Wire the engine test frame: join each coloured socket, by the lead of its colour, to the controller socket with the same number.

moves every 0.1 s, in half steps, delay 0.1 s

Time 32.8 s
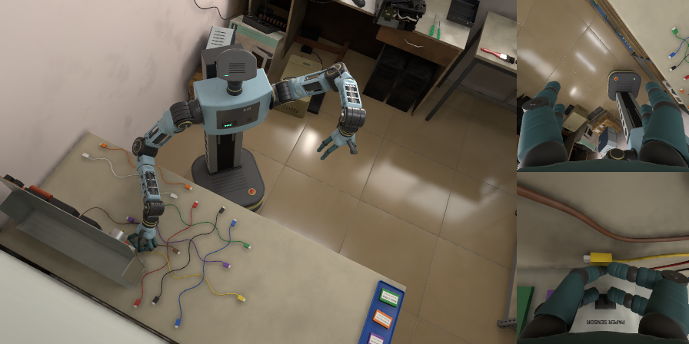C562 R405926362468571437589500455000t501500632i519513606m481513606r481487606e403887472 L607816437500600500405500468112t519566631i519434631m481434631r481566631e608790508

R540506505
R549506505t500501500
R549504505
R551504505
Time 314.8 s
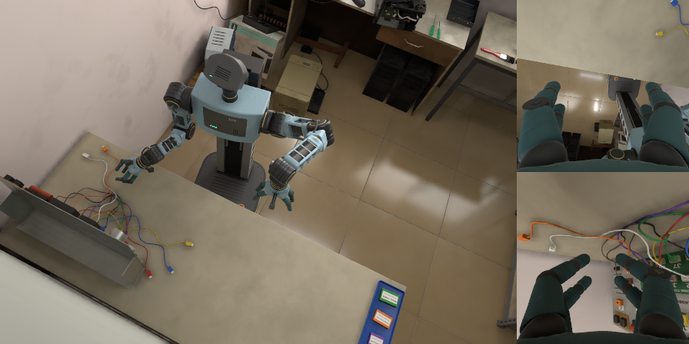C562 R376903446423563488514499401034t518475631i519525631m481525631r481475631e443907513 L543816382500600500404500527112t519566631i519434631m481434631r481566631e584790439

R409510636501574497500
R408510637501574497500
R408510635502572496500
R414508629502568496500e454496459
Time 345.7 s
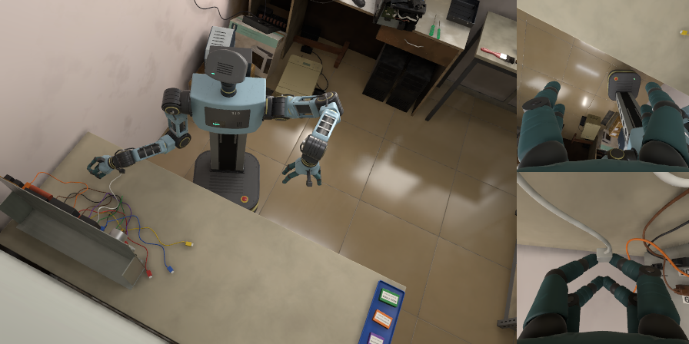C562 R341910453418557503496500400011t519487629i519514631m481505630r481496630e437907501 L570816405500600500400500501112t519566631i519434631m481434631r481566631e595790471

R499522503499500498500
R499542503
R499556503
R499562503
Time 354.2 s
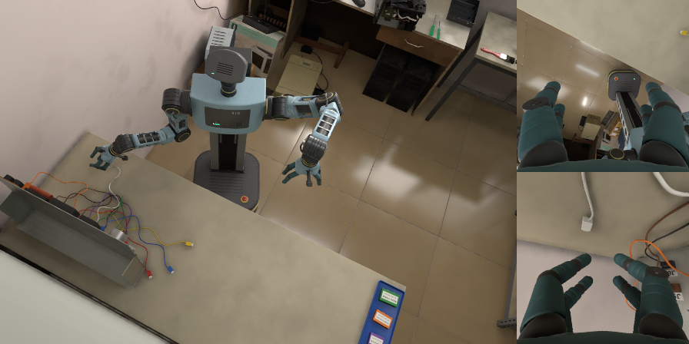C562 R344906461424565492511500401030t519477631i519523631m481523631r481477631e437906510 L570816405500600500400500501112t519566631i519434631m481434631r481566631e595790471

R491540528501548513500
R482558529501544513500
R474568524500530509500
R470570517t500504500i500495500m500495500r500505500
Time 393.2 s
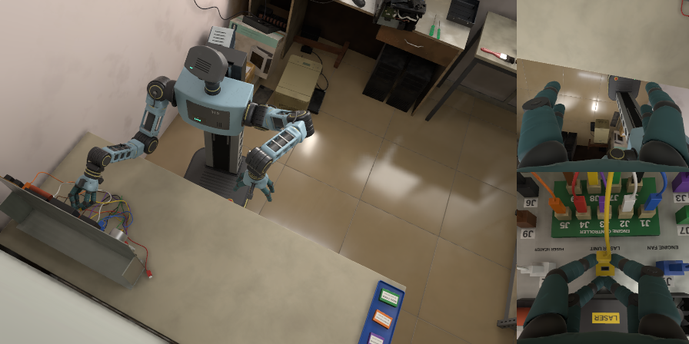C562 R350871390461552424589500454012t519488630i519516630m481506630r481496630e401892483 L525816391500600500404500527112t519566631i519434631m481434631r481566631e566790448

R494480490
R493476483
R492482482499500498500
R493488483
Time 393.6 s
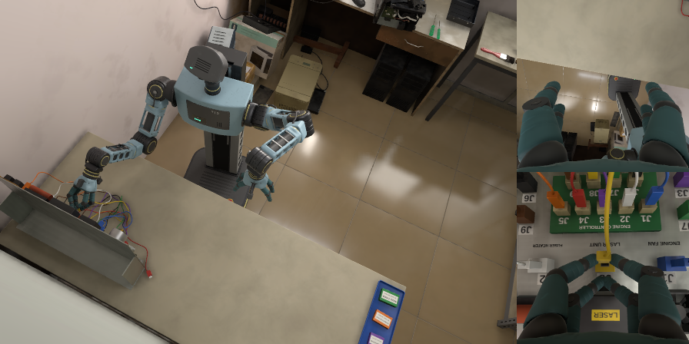C562 R349869389461552424589500454012t519488630i519516630m481506630r481496630e400890481 L525816391500600500404500527112t519566631i519434631m481434631r481566631e566790448

R493494488
R494498494
R496500498
R496500498t499518492i501469481m500471480r500529479
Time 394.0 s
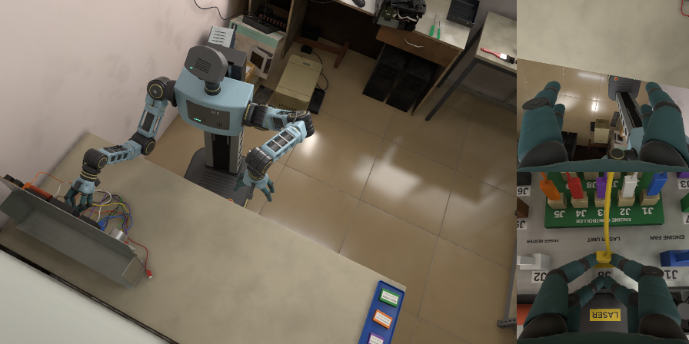C562 R348867386461552424589499454012t519488630i519515630m481506630r481496630e399888479 L525816391500600500404500527112t519566631i519434631m481434631r481566631e566790448

Rt499522489i501464476m500467475r500534473
R496500498t499525486i501460470m500463469r500538467
Rt500529483i501456465m500459463r500541461
Rt500532479i501454458m500457456r500543454
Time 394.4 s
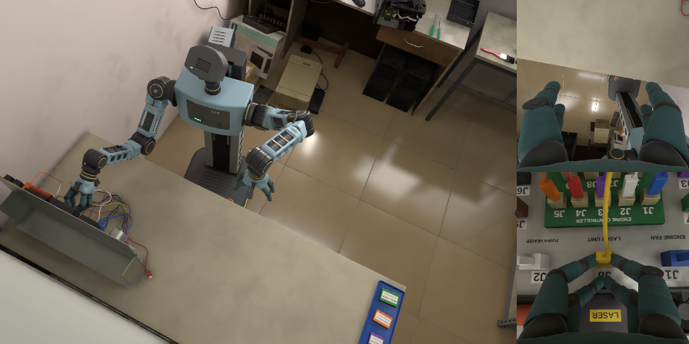C562 R348867386461552424589499454011t518488630i519515630m481506630r481497630e399888478 L525816391500600500404500527112t519566631i519434631m481434631r481566631e566790448

Rt500534476i501452453m500455450r500545448
Ri501452452
Ri501452452
R495500496i501452452
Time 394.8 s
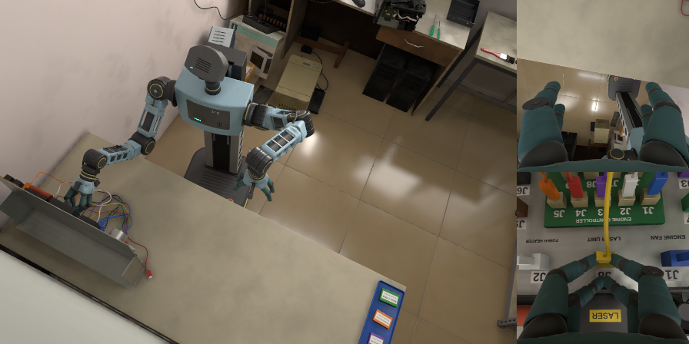C562 R348867386462552424589499454011t519488629i519515630m481506630r481497630e399887478 L525816391500600500404500527112t519566631i519434631m481434631r481566631e566790448

R494502490498498501500
R491504484497498502500
R488506479
R487506482497498502500
R489506485
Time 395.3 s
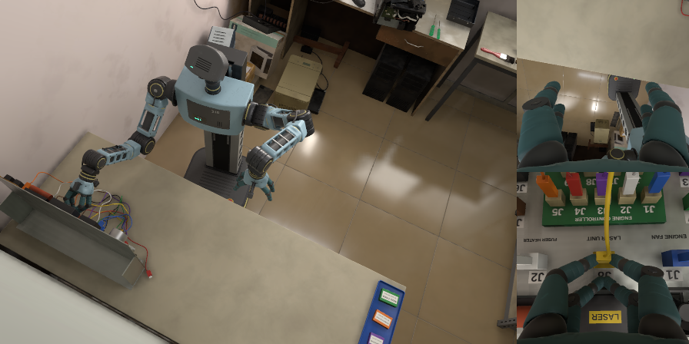C562 R348867385462552423589499455010t519488629i519515630m481506630r481497630e399887478 L525816391500600500404500527112t519566631i519434631m481434631r481566631e566790448

Rt500534475i500452455
hold
hold
R496504493500502500500t500519490i500469482m500471479r500529478
R501502497502504499500t500499500i500499500m500499500r500499500
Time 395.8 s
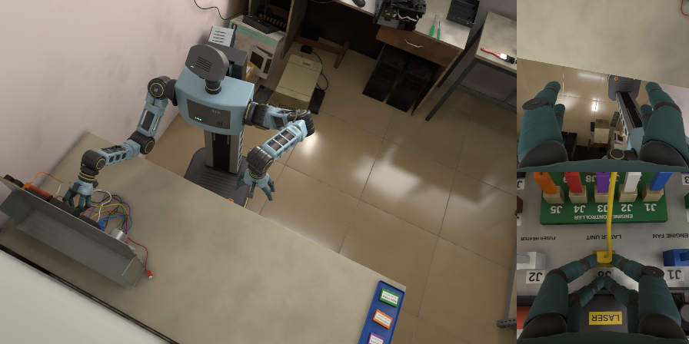C562 R347867384462551423590499456010t519489628i519515630m481506630r481497630e398887478 L525816391500600500404500527112t519566631i519434631m481434631r481566631e566790448

R504500500t500498500i500502500m500502500r500498500
R505500502t500497500i500504500m500504500r500497500
R505498504t500497500i500504500m500504499r500497499
Ri500502500
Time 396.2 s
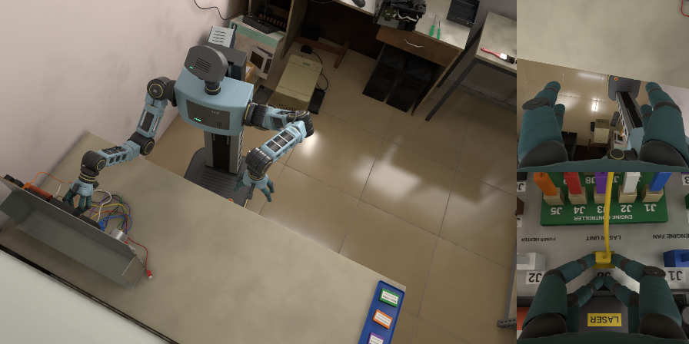C562 R347868384461552424589499454017t519485629i519518630m481508630r481493631e399886477 L524816390500600500404500527112t519566631i519434631m481434631r481566631e566790448

Ri500498500
R504498507i500496500m500502500
R511496519
R520494539501500502500e515520514
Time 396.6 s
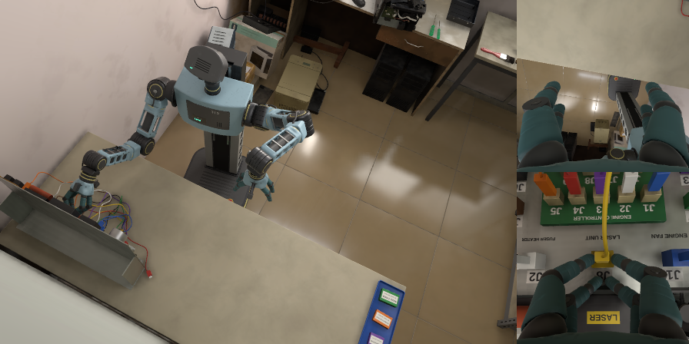C562 R348867384461552424589499454019t519483629i519518630m481511630r481491630e399887478 L525816391500600500404500527112t519566631i519434631m481434631r481566631e566790448

R537490569498500504500m500499500
R553490594494498506500t500501500m500499500
R572492615490498506500i500501501m500506501r500491501
R585498622488498507500t499500501i500502501m500507501r500490501e558566591
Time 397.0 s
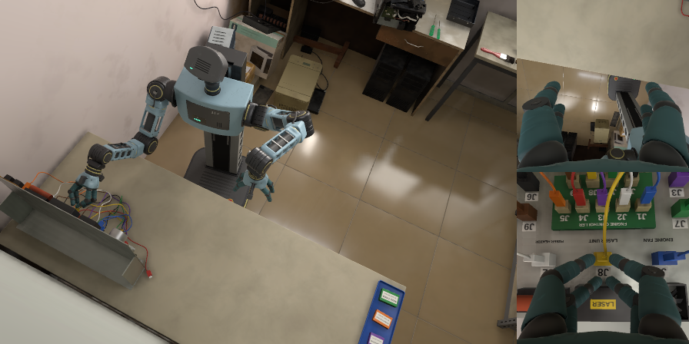C562 R353866394460550423589500454017t519483629i519516630m481511630r481491630e402892483 L525816390500600500404500527112t519566631i519434631m481434631r481566631e566790448

R606508606488498507500t499499502i500502501e576558593
R626520576491498505500t500498501i500502500e586548587
R639532530498498501500e585532565
R645542492502498496500t500504500i500495500m500496500r500505500e579516538
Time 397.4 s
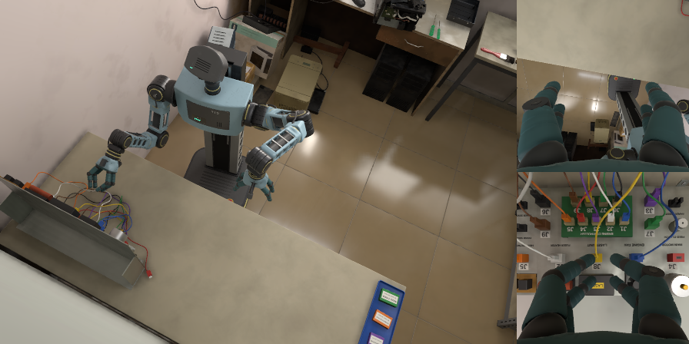C562 R369867412459543419589501455020t519482631i519518631m481518631r481482631e413903499 L525816391500600500404500527112t519566631i519434631m481434631r481566631e566790448

R645548464504498495500t500504500i500495500r500505500e574506518
R645550452507498496500m500496500r500505500e570500506
R642550447507498496500t500504500i500495500m500496500r500505500e551496496
R638554443507498496500i500495500m500496500r500505500e527494487
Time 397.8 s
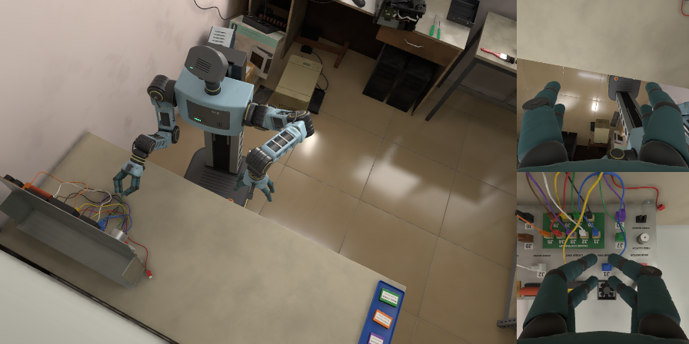C562 R394875408460545420590500456013t519485631i519514631m481514631r481486631e426905504 L525816390500600500404500527112t519566631i519434631m481434631r481566631e566790448

R615566428507498496500t500504500i500495500m500496500r500505500e503492473
R585580411507498496500t500504500i500495500m500496500r500505500e483490457
R541590394507498496500t500504500i500495500m500496500r500505500e477484444
R504596385506498494500t500504500i500495500m500496500r500504500
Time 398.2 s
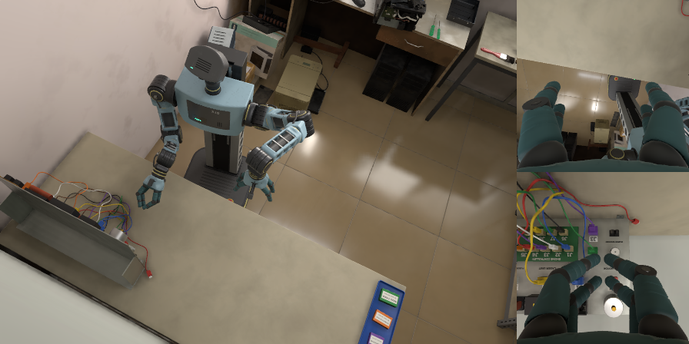C562 R415885397461549422590501456003t519490631i519509631m481510631r481492631e429904501 L525816391500600500404500527112t519566631i519434631m481434631r481566631e566790448

R477594387506498494500t500504500i500497500m500496500r500503500
R465588393t500503499i500494498m500495498r500506498
R467572413504500495500t500508496i500486493m500487494r500514493
R472554435t500503498i500493497m500494497r500507497
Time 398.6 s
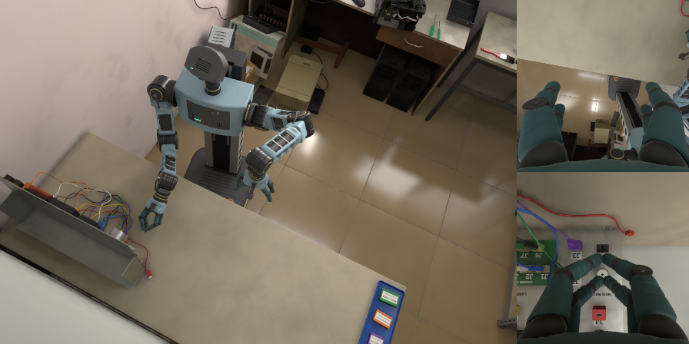C562 R414901377462553424590501456000t519493631i519506632m481507631r481494632e426900490 L525816390500600500404500527112t519566631i519434631m481434631r481566631e566790448

R484530463t500503499m500495498
hold
Rt500503499i500495498m500495498r500505498
hold
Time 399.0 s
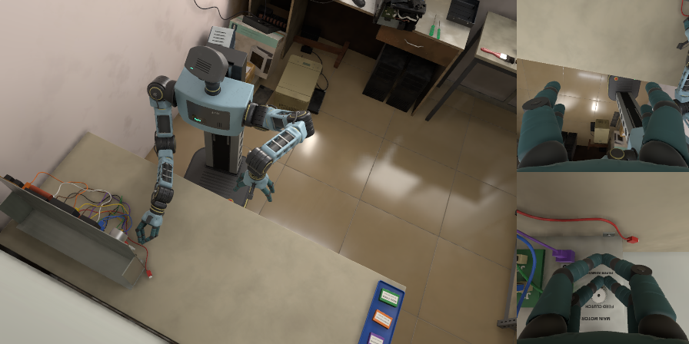C562 R412908368462554425590501456000t519493631i519505631m481507631r481495631e425897484 L525816390500600500404500527112t519566631i519434631m481434631r481566631e566790448

hold
Rt500502499
Rm500496498
hold
R497500502r500505498
hold
Ri500496498
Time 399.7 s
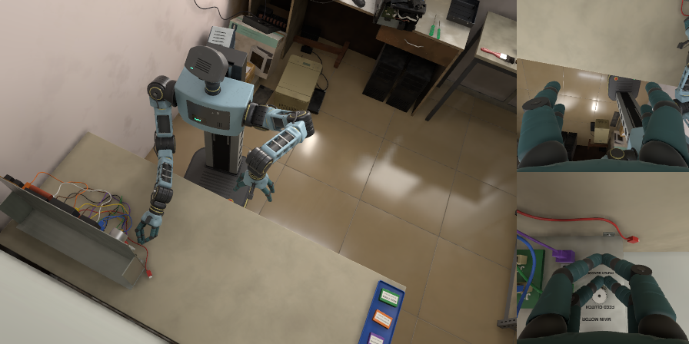C562 R411909368463554425590500456000t519492631i519505631m481508631r481495631e424897484 L525816391500600500404500527112t519566631i519434631m481434631r481566631e566790448

Rr500504498
hold
Rm500496498
hold
R495508498
R490526490
R482544480500498500500t500502499r500504498
R478558473
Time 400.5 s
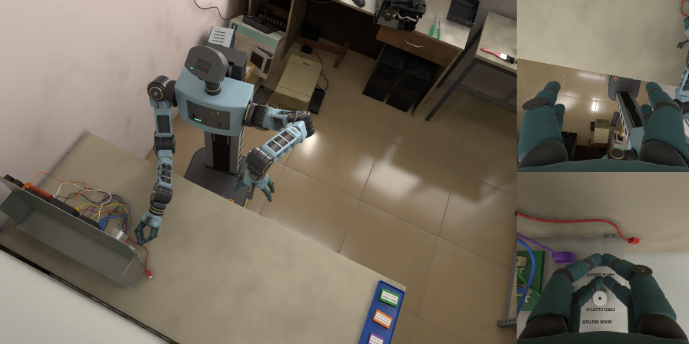C562 R410910368463555425590500456000t519492631i519505631m481508631r481495631e424896484 L525816391500600500404500527112t519566631i519434631m481434631r481566631e566790448

R478560473
R482554480
R492542491
R506530499500496500500i500496498m500497498
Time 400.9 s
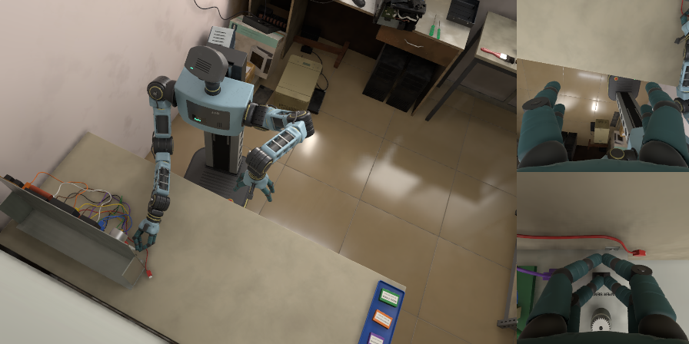C562 R407920363463554425590500456000t519492631i519505631m481508631r481495631e422895481 L525816390500600500404500527112t519566631i519434631m481434631r481566631e566790448

R526518509501494497500
R543508519502490499500r500503498
R554502527502488499500m500496499r500504498
R560500533502488499500t500516491i500475484m500475485r500524484
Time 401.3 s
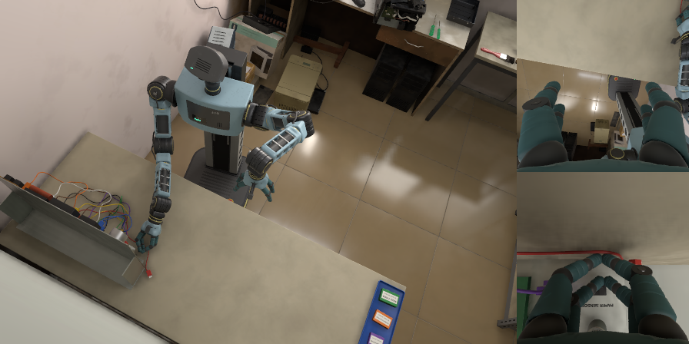C562 R410924363466555424591500459000t519492631i519505631m481508630r481495631e423895482 L525816391500600500404500527112t519566631i519434631m481434631r481566631e566790448

R560500537502488499500t500529479i500459463m500459465r500540463
R559500543502488499500t500535470i500455447m500454449r500545447
R555498549502488499500t500534472i500455447r500545448
R549498555502488499500m500455450
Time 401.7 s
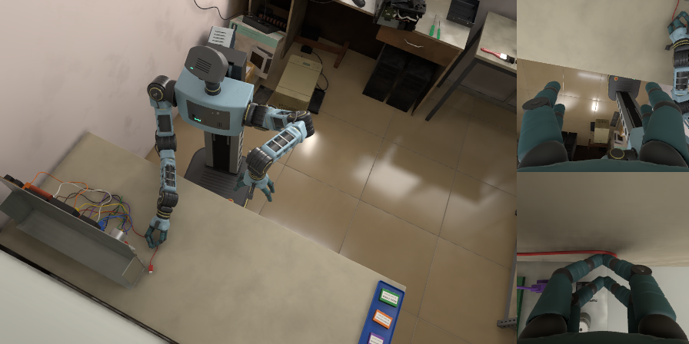C562 R421924369471556422594500465000t519495629i519504630m481506629r481497630e425899488 L525816391500600500404500527112t519566631i519434631m481434631r481566631e566790448

R547498558502490499500
R545500559502490499500i500454447m500454450r500545448
R542500559500490500500
R538500554500490500500
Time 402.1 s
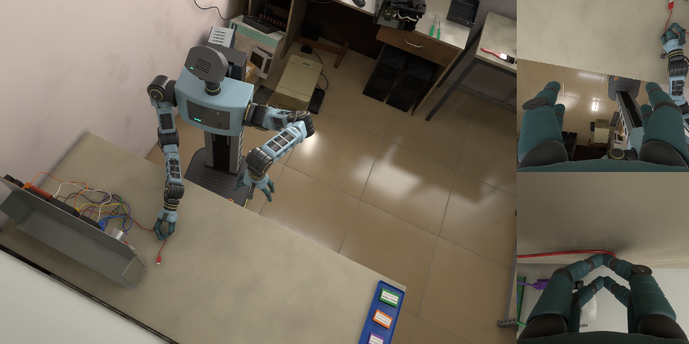C562 R429924379476557421596500471000t519495628i519504630m481505629r481497630e427903497 L525816391500600500404500527112t519566631i519434631m481434631r481566631e566790448

R528490542t499530477i500457454m500457457r500543455
R515472522t499513491i500475480m500475481r500525481
R497452490502498499500t500491501i500506498m500505499r500494499
R479438459505500497500t500483503i500519501m500517502r500481502e501482442
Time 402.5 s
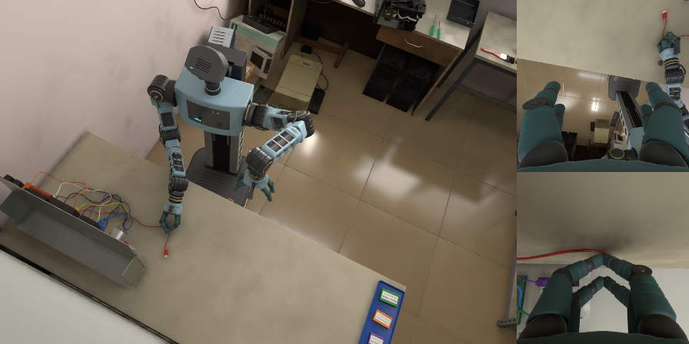C562 R435923386480557420597500476000t518495629i519504630m481506629r481496630e427905503 L525816391500600500404500527112t519566631i519434631m481434631r481566631e566790448

R464430428510500497500t500485503m500516502r500482502e499466409
R457430407513500495500
R455436408514500497500
R464450424511500496500
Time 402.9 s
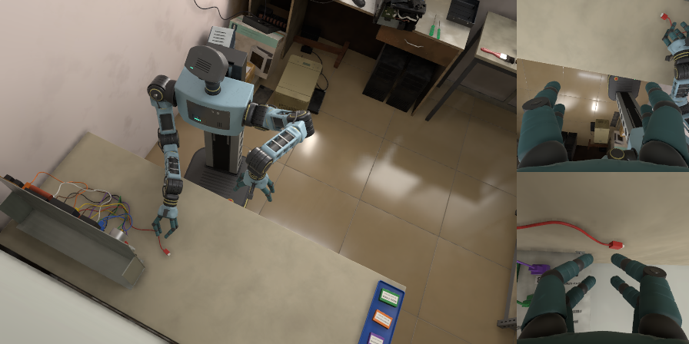C562 R430912376481561423597500476025t518479631i519520631m481520631r481480631e427900491 L525816391500600500404500527112t519566631i519434631m481434631r481566631e566790448

R474464450
R486480476503500498500
hold
hold
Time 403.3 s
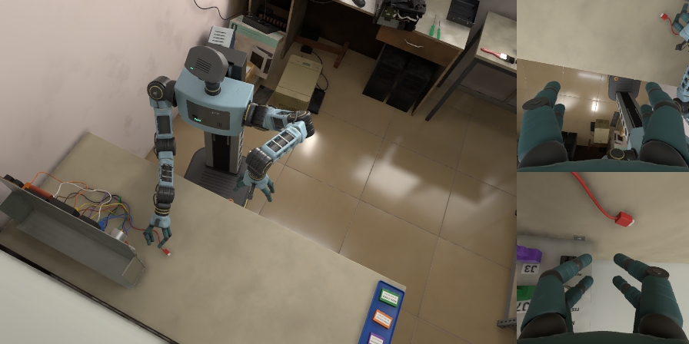C562 R426906365482566427597500476028t518478631i519522631m481522631r481478631e425893478 L525816390500600500404500527112t519566631i519434631m481434631r481566631e566790448

hold
R499500503498490501500
R501500502500476500500
R504500502500458500500
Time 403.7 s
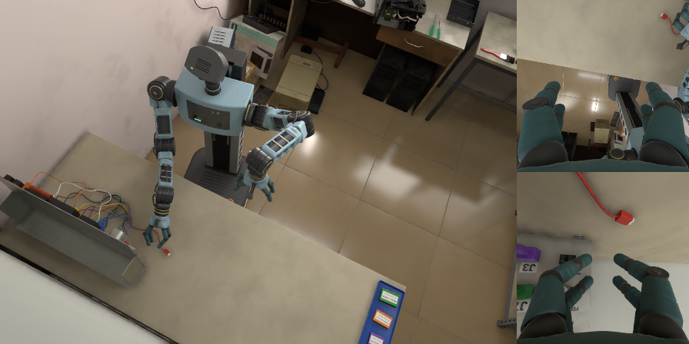C562 R426906365484566426598500479028t518478631i519522631m481522631r481478631e425892478 L525816390500600500404500527112t519566631i519434631m481434631r481566631e566790448

R507500501500444500500
R509500500500434500500
R509498500500430500500
R510498501499428498500
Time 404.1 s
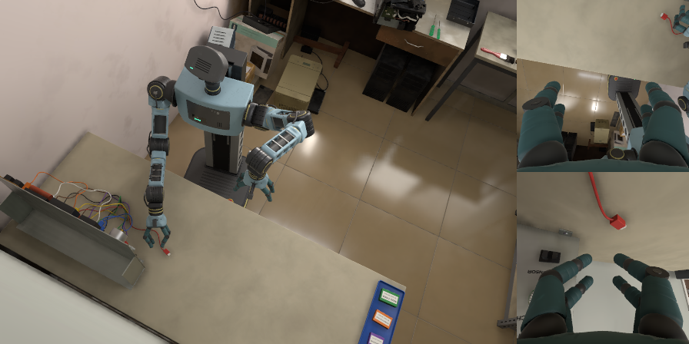C562 R427906365507566425599501510029t518478631i519523631m481522631r481477631e418893479 L525816391500600500404500527112t519566631i519434631m481434631r481566631e566790448

R510498501499426498500e453474478
R510498501499428498500
R509498500499432498500
R507496501499444498500
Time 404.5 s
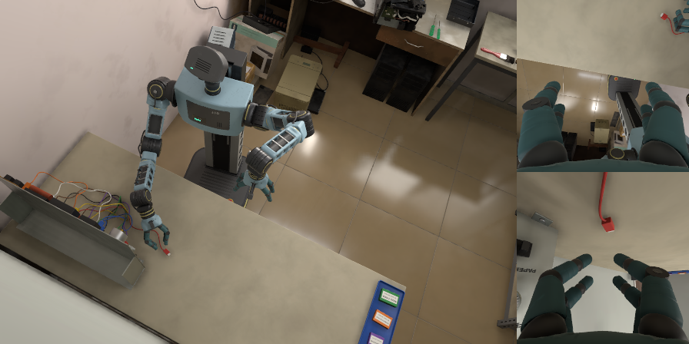C562 R430906364537566435587500550029t518478631i519523631m481522631r481477631e410889476 L525816391500600500404500527112t519566631i519434631m481434631r481566631e566790448

R505496502499458498500
R504496502500474500500
R502498503
hold
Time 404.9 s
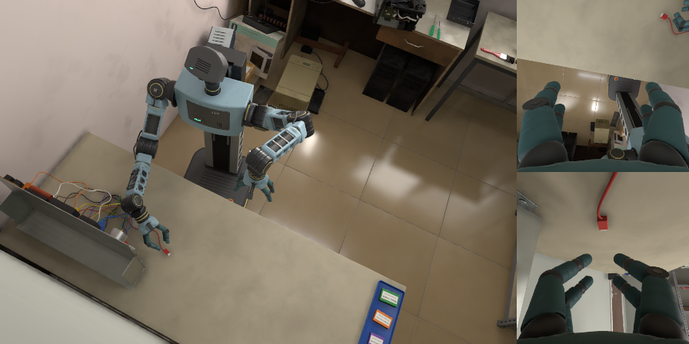C562 R431906364552566445573500569029t518478631i519523631m481522631r481477631e406883471 L525816391500600500404500527112t519566631i519434631m481434631r481566631e566790448

hold
hold
R502514499496498498500
R502532496494494494500
R506556494491492492500
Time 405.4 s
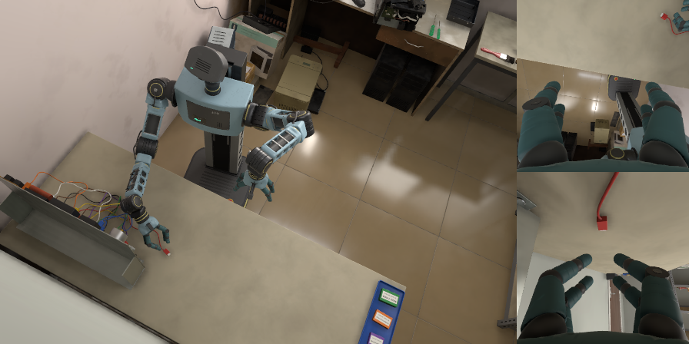C562 R432907364553565445572500570029t518478631i519523631m481522631r481477631e406883470 L525816391500600500404500527112t519566631i519434631m481434631r481566631e566790448

R508568491490490490500
R511572491490492490500
R510564490493494492500t500505500i500495500m500495500r500506500
R509552492495496496500
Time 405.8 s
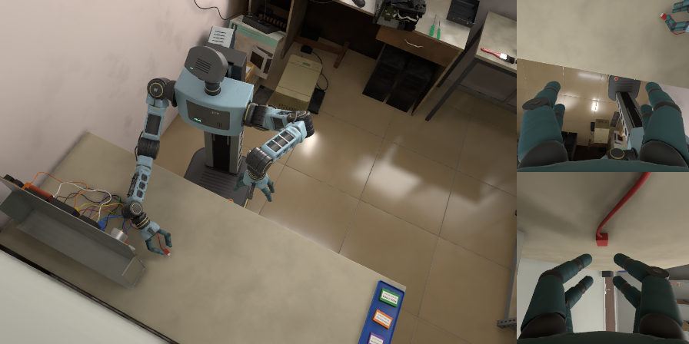C562 R433918362560559445568500574028t518478631i519522631m481522631r481478631e408882469 L525816391500600500404500527112t519566631i519434631m481434631r481566631e566790448

R508538493t500506500i500495500m500495500r500506500
R506522499t500506500i500495500m500495500r500506500
Rt500505500i500495500m500495500r500506500
Rt500501500i500499500m500495500r500506500
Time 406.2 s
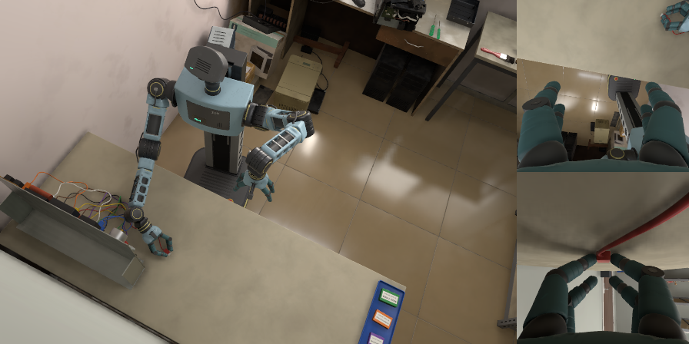C562 R435924361561557445566500575016t518485631i519517631m481516631r481485631e410879466 L525816391500600500404500527112t519566631i519434631m481434631r481566631e566790448

Rm500495500r500506500
Rm500495500r500506500
R499500503m500495500r500506500
Rm500495500
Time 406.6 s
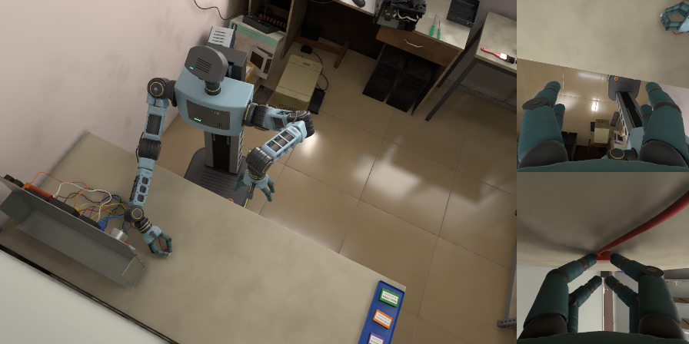C562 R435924361561557445567500575016t518485632i519517631m481510631r481492631e411879466 L525816391500600500404500527112t519566631i519434631m481434631r481566631e566790448

Rm500495500
Rt500508497i500489496m500490495r500511494
Rt500524488i500466481m500469479r500533477
R500498504t500535476i500452460m500457457r500545454
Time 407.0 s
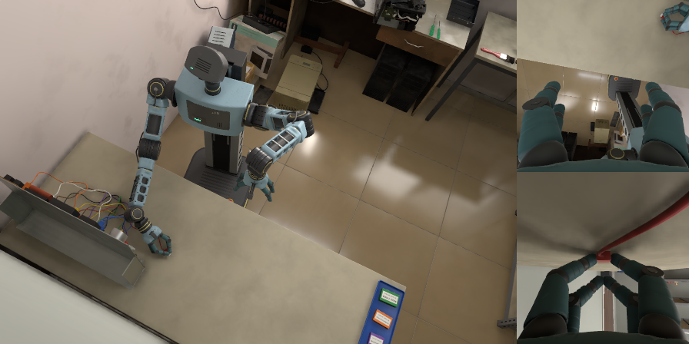C562 R435924361561557445567500575013t518487631i519516631m481506631r481495631e410879466 L525816391500600500404500527112t519566631i519434631m481434631r481566631e566790448

R498496504t500536472i500449451m500455449r500546446
R496488505t500533476i500451455m500456454r500545451
R495478507t500528482i500454463m500460463r500541460
R493462511t501523487i500459472m500465472r500536470
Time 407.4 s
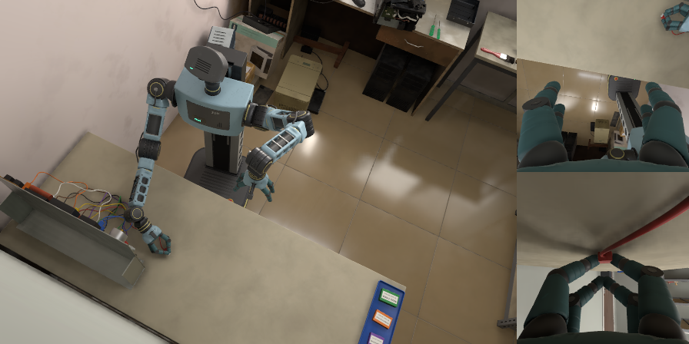C562 R435923361561557445567500575010t518490629i519516631m481505630r481496630e410880466 L525816390500600500404500527112t519566631i519434631m481434631r481566631e566790448

R491450512t501518491i500466480m500472480r500530478
R491448512t500516493i500469483m500475483r500527481
R493458511t500518492i500467481m500472481r500530479
R495472507r500529479
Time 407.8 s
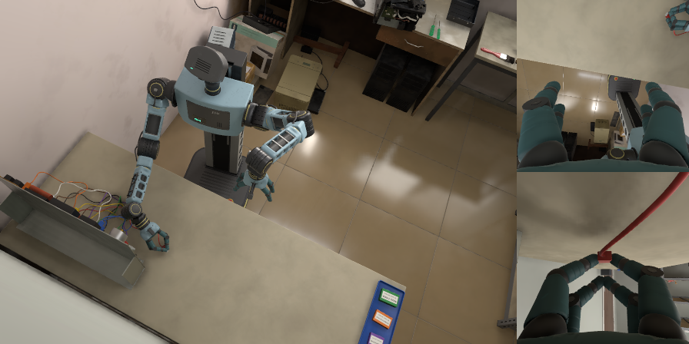C562 R433916363561557445567500574012t519488630i519516631m481506630r481496631e408882469 L525816391500600500404500527112t519566631i519434631m481434631r481566631e566790448

Rt500517492i500469483m500474483r500527481
hold
hold
hold
R506492522500510500500
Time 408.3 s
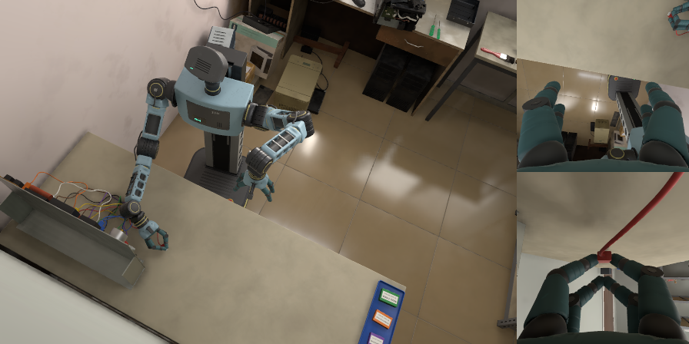C562 R433914363561557445567500575012t519488630i519516631m481506630r481496631e408882469 L525816391500600500404500527112t519566631i519434631m481434631r481566631e566790448

R512484546499520498500
R522468579497536499500
R526452603496550498500t500521489i500464478m500469478r500532476e525594626
R519434611494560497500t500525486i500460472m500465472r500536470e540582627
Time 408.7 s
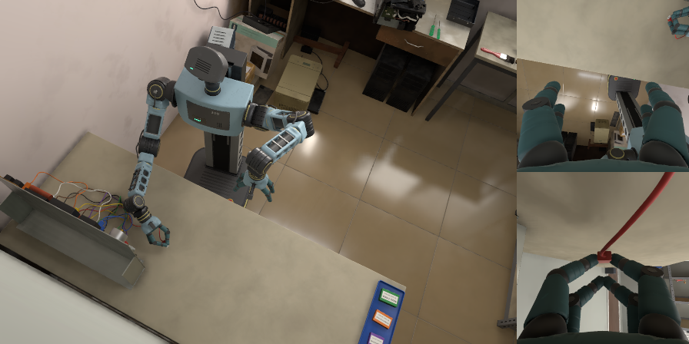C562 R434912368555557440574500568012t519488630i519516631m481506630r481496631e408891478 L525816390500600500404500527112t519566631i519434631m481434631r481566631e566790448

R501418603490564494500t500528483i500456466m500461466r500540464e551562611
R476400583488566495500t500531480i500453460m500458460r500543457e552540579
R453388563485566494500t500533476i500451453m500456453r500545450e553522546
R433378545485568494500t500535475i500450450m500455450r500545447e551508513
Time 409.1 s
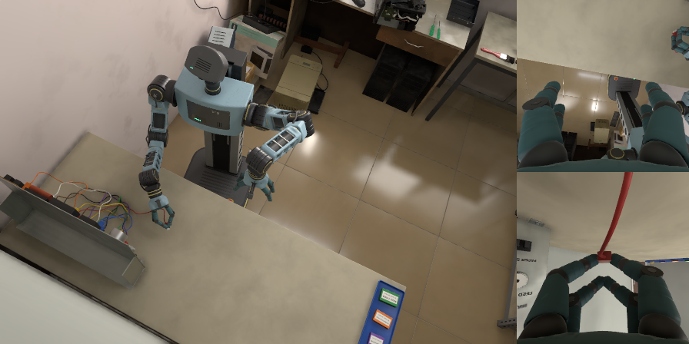C562 R435899385531554421593501538011t519489630i519515631m481506630r481497630e414903498 L525816391500600500404500527112t519566631i519434631m481434631r481566631e566790448

R423376530485568494500t500534475e547496485
R419388500489568497500e543482446
R420406467496568498500e539466414
R425434428503564498500e527446388
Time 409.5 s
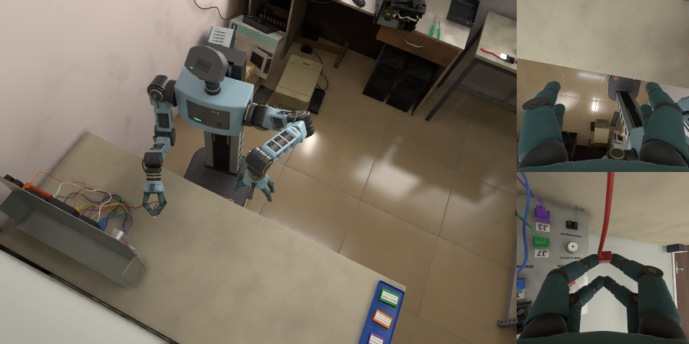C562 R422879390500547412600500500010t519489629i519515631m481505630r481497630e422903497 L525816391500600500404500527112t519566631i519434631m481434631r481566631e566790448

R433458402510558497500e497430380
R443478399508542498500e479430397
R452490410506526499500
R458496430
